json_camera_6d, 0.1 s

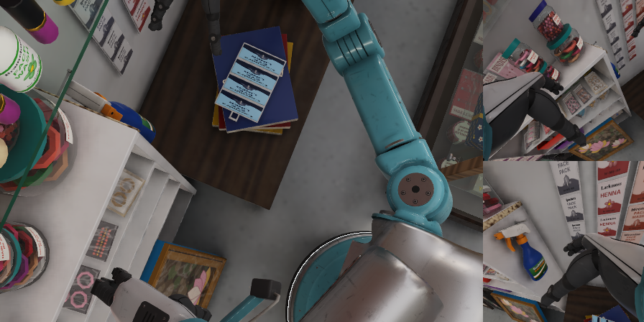R -92 -207 892, -26 84 47, -88 -41 23, 96, tips 15 -12 123, 21 106 124, 4 106 126. L -100 165 657, 0 13 99, 92 38 -5, 96, tips 15 12 123, 21 -106 124, 4 -106 125. Camera 1525, 0 -13 -99
{"right": {"position": [-0.092, -0.207, 0.892], "rotation": [-0.386, 0.355, -0.851, -0.884, -0.405, 0.231], "gripper": 0.096, "thumb": [0.015, -0.012, 0.123], "index": [0.021, 0.106, 0.124], "middle": [0.004, 0.106, 0.126]}, "left": {"position": [-0.100, 0.165, 0.657], "rotation": [0.381, -0.916, 0.125, 0.925, 0.378, -0.047], "gripper": 0.096, "thumb": [0.015, 0.012, 0.123], "index": [0.021, -0.106, 0.124], "middle": [0.004, -0.106, 0.125]}}

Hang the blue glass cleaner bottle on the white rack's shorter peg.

{"done": true}
